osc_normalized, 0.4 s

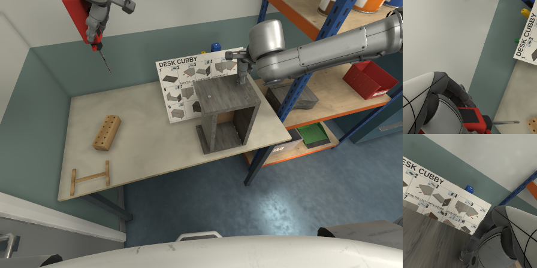R 660 -196 1118, -1 0 -100, 100 -9 -1, 0, tips 18 40 122, 19 61 124, 7 47 80, -11 43 71. L 664 239 1304, 1 53 -85, -100 5 2, 35, tips 14 -24 134, 24 -76 136, 6 -76 135, -11 -75 131. Base. Head -5 56. Camera 129 -6 1572, 55 -5 -83, -9 -100 0

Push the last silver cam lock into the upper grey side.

[0.001, 0.001, -0.039, 0.000, 0.000, 0.000, 1.00, 0.003, 0.020, 0.000, 0.003, -0.019, -0.005, 0.000, 0.000, 0.000, 0.000, 0.000, 0.000, 0.000, 0.000, 0.000, 0.000, 0.000, 0.000, 0.61, 0.000, 0.000, 0.000, 0.000, 0.000, 0.000, 0.000, 0.000, 0.000, 0.000, 0.000, 0.000, 0.000, 0.000, 0.000, 0.000, 0.000]
